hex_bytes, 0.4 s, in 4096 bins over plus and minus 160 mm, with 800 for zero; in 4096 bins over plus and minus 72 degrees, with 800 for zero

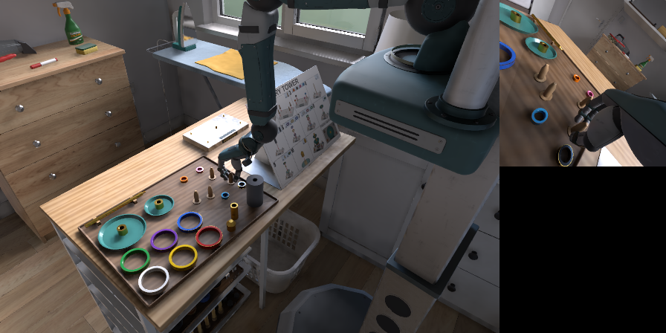R -65 683 828, 1 100 0, -86 1 51, 16, tips 16 31 124, 24 63 125, 6 62 126. Base. Camera 1534, 0 61 79, 100 0 0

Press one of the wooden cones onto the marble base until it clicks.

803801832800800800D9D7FA81F8007FD7DC8078007DF7FF800800800
